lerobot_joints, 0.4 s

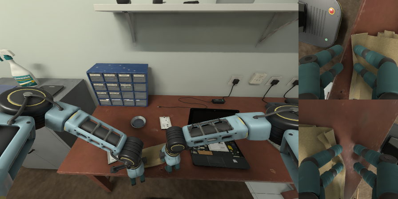R joints 92 35 -115 124 77 -69 -106, 336 -91 21, 0 0 -100, -96 -29 0, 17, tips 19 -17 131, 19 16 131, -19 17 131, -19 -17 131. L joints 100 24 -123 128 -101 62 122, 292 61 21, 0 0 -100, 96 30 0, 18, tips 19 17 131, 19 -17 131, -19 -17 131, -19 18 131. Torso joints 619. Base. Camera 139 1 583, 77 1 -63, 2 -100 0
{"right_j1.pos": 92.0, "right_j2.pos": 35.0, "right_j3.pos": -115.4, "right_j4.pos": 123.9, "right_j5.pos": 77.0, "right_j6.pos": -69.3, "right_j7.pos": -106.2, "right_grip.pos": 16, "right_thumb_x.pos": 18.5, "right_thumb_y.pos": -17.1, "right_thumb_z.pos": 131.3, "right_index_x.pos": 18.6, "right_index_y.pos": 16.5, "right_index_z.pos": 130.7, "right_middle_x.pos": -18.6, "right_middle_y.pos": 17.3, "right_middle_z.pos": 130.9, "right_ring_x.pos": -18.6, "right_ring_y.pos": -17.0, "right_ring_z.pos": 131.0, "left_j1.pos": 99.9, "left_j2.pos": 23.9, "left_j3.pos": -122.8, "left_j4.pos": 128.2, "left_j5.pos": -101.5, "left_j6.pos": 62.0, "left_j7.pos": 121.8, "left_grip.pos": 16, "left_thumb_x.pos": 18.6, "left_thumb_y.pos": 17.3, "left_thumb_z.pos": 131.0, "left_index_x.pos": 18.6, "left_index_y.pos": -17.3, "left_index_z.pos": 131.3, "left_middle_x.pos": -18.6, "left_middle_y.pos": -17.1, "left_middle_z.pos": 130.7, "left_ring_x.pos": -18.6, "left_ring_y.pos": 18.3, "left_ring_z.pos": 131.0, "t1.pos": 619.5, "forward.pos": 0.0, "left.pos": 0.0, "turn_left.pos": 0.0}

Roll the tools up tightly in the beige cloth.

{"right_j1.pos": 93.1, "right_j2.pos": 35.5, "right_j3.pos": -114.5, "right_j4.pos": 124.5, "right_j5.pos": 78.5, "right_j6.pos": -70.2, "right_j7.pos": -106.6, "right_grip.pos": 41, "right_thumb_x.pos": 18.5, "right_thumb_y.pos": -35.1, "right_thumb_z.pos": 131.3, "right_index_x.pos": 18.6, "right_index_y.pos": 34.5, "right_index_z.pos": 130.7, "right_middle_x.pos": -18.6, "right_middle_y.pos": 34.3, "right_middle_z.pos": 130.9, "right_ring_x.pos": -18.6, "right_ring_y.pos": -34.9, "right_ring_z.pos": 131.0, "left_j1.pos": 100.9, "left_j2.pos": 24.5, "left_j3.pos": -121.8, "left_j4.pos": 128.7, "left_j5.pos": -99.9, "left_j6.pos": 62.6, "left_j7.pos": 121.0, "left_grip.pos": 42, "left_thumb_x.pos": 18.6, "left_thumb_y.pos": 35.3, "left_thumb_z.pos": 131.0, "left_index_x.pos": 18.6, "left_index_y.pos": -35.3, "left_index_z.pos": 131.3, "left_middle_x.pos": -18.6, "left_middle_y.pos": -35.2, "left_middle_z.pos": 130.7, "left_ring_x.pos": -18.6, "left_ring_y.pos": 35.5, "left_ring_z.pos": 131.0, "t1.pos": 619.6, "forward.pos": -0.2, "left.pos": 0.1, "turn_left.pos": 0.0}
